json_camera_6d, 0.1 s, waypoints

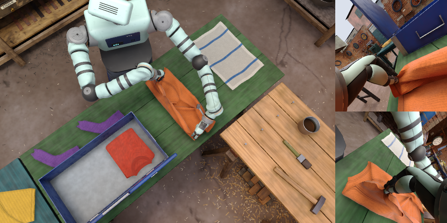R -56 -182 1456, -10 37 92, 88 -41 26, 0, tips 13 33 106, 20 41 105, 5 42 106. L 144 133 1440, -32 51 80, 39 -70 60, 0, tips 12 -31 105, 18 -42 105, 3 -42 105. Base. Camera 1470, 2 -31 -95
{"right": {"position": [-0.056, -0.182, 1.456], "rotation": [-0.471, -0.837, 0.279, 0.876, -0.406, 0.259], "gripper": 0.000, "thumb": [0.013, 0.033, 0.106], "index": [0.020, 0.041, 0.105], "middle": [0.005, 0.042, 0.106]}, "left": {"position": [0.144, 0.133, 1.440], "rotation": [-0.864, -0.503, -0.021, 0.391, -0.696, 0.602], "gripper": 0.000, "thumb": [0.012, -0.031, 0.105], "index": [0.018, -0.042, 0.105], "middle": [0.003, -0.042, 0.105]}, "base": [0.000, 0.000, 0.000]}

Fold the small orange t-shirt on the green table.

{"right": {"position": [-0.036, -0.195, 1.467], "rotation": [-0.470, -0.837, 0.282, 0.878, -0.409, 0.248], "gripper": 0.000, "thumb": [0.016, 0.060, 0.095], "index": [0.016, 0.028, 0.099], "middle": [0.004, 0.034, 0.102]}, "left": {"position": [0.151, 0.129, 1.443], "rotation": [-0.851, -0.524, -0.022, 0.395, -0.669, 0.630], "gripper": 0.000, "thumb": [0.015, -0.055, 0.096], "index": [0.016, -0.027, 0.098], "middle": [0.004, -0.035, 0.102]}, "base": [0.000, -0.001, 0.000]}
